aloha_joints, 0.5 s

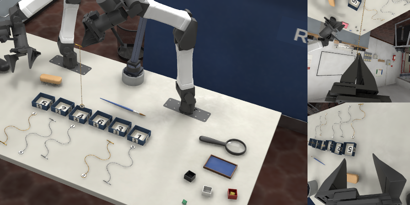R joints -44 -9 131 59 45 114, 329 -354 119, 48 52 -71, 45 -84 -32, 75. L joints 46 8 58 59 75 -11, 330 -34 348, 36 -75 -55, 90 43 1, 3. Camera 1635 860 1357, -71 -32 -63, -47 88 7
[0.809, 0.135, 1.015, 1.029, 1.314, -0.192, 0.03, -0.771, -0.158, 2.293, 1.037, 0.786, 1.990, 1.00]

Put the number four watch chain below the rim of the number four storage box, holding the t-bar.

[0.809, 0.134, 1.140, 0.997, 1.331, -0.206, 0.00, -0.771, -0.158, 2.293, 1.037, 0.786, 1.990, 1.00]
